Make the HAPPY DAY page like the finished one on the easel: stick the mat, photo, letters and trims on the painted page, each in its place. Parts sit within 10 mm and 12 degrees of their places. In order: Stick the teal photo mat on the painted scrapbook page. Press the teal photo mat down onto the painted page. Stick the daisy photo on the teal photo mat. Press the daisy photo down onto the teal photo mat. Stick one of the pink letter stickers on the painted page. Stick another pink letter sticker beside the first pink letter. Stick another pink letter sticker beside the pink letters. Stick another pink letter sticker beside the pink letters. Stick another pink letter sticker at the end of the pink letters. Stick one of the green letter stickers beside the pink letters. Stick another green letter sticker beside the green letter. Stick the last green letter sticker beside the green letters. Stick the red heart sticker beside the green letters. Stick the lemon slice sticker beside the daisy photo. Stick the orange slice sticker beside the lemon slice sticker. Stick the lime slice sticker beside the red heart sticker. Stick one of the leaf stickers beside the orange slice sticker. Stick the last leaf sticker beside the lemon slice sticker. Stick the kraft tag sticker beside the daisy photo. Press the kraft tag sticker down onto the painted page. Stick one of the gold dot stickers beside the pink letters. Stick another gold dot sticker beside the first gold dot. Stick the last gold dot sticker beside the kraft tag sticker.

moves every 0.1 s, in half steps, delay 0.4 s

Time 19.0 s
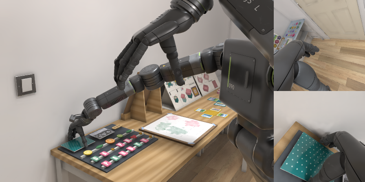C515 R431643541500600500421500561096t515488623i521605625m504606626r488605622l472604603e521562539 L510527375500600500599500513096t515512623i521394624m504394625r487393622l472396602e574526331

Rt500514504i500494502m500498501r500498501
Rt500516504i500494502m500497501
Rt500514504i500493502m500496501
Rt500513503m500495500
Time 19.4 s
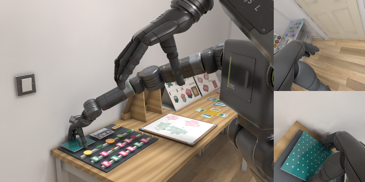C515 R430644541500600500421500561096t515487623i521604625m504603625r488602621l472599605e521562538 L510527375500600500599500513096t515512623i521394624m504394625r487393622l472396602e574526331

hold
R503500501m500496500
hold
R503492501
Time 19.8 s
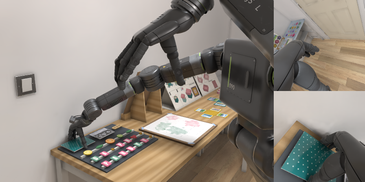C515 R431644541500600500421500561096t515489623i521603625m504603626r487603621l472598605e521562538 L510527375500600500599500513096t515512623i521394624m504394625r487393622l472396602e574526331

R505484501
R516466504
R533454508e513456572
R563454515e529450597
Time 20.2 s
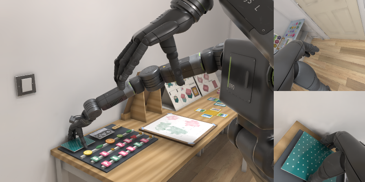C515 R431644541500600500421500561096t515489623i521603625m504603625r487603622l472598605e521561539 L510527375500600500599500513096t515512623i521394624m504394625r487393622l472396602e574526331

R592468524e547456607
R611478528e561466608
R618486531e567472598
R619492533e573476589
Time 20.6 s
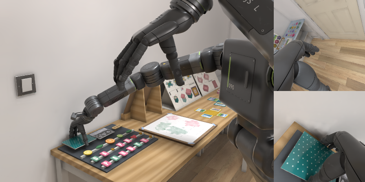C515 R434637542500600501421500561096t516490624i521603625m504603625r487603622l472598605e524554551 L510527375500600500599500513096t515512623i521394624m504394625r487393622l472396602e574526331

R618494536e574480579
R616496537e579484571
R617496539t498512503e582484565
R614498541e582480558
